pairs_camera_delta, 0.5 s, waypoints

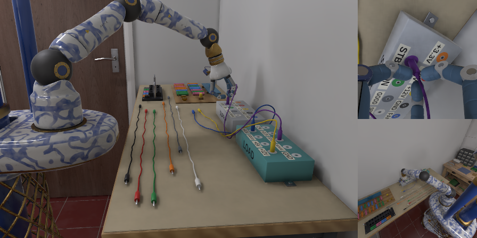R 204 -91 1178, 35 88 31, 93 -35 -3, 14, tips 0 -16 132, 12 7 132, -12 7 132. Base. Camera 1215, 0 -95 -31

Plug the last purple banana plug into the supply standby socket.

position x=-4 y=-8 z=-3 rotation rx=+0.0 ry=+0.4 rz=+0.4 grip=+5 thumb thumb_x=+0 thumb_y=-3 thumb_z=+1 index index_x=+3 index_y=+2 index_z=+1 middle middle_x=-5 middle_y=+3 middle_z=+1 | base forward=+0 left=+0 turn_left=+0.0
